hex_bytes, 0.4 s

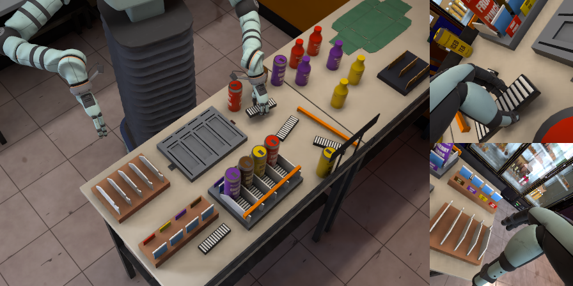R -365 1237 926, 0 100 0, 43 0 -90, 81, tips 13 -10 103, 18 89 104, 3 90 105. L 165 1451 1154, -4 99 9, -51 -10 86, 31, tips 13 -16 104, 20 -60 106, 6 -60 105. Base. Camera 1511, 0 82 57, 100 0 0

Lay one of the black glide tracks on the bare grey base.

8008008008008008000008008008008008008008008008009AC83B7CB7F37A8B8ECB0800800800800800800800800800800800800
